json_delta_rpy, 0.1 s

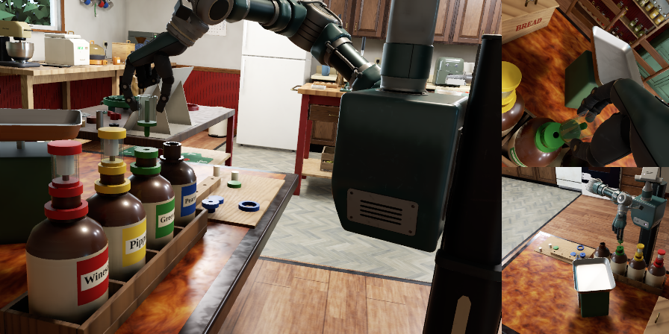R 489 105 1080, -1 0 -100, 91 41 -1, 30, tips 15 24 124, 24 70 125, 7 69 125, -10 41 59, -22 41 53. Base. Camera -111 764 1202, 47 -84 -25, -86 -50 7

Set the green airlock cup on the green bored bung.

{"arm": {"position": {"x": -0.7, "y": 0.8, "z": -3.2}, "grip": 0.16}}
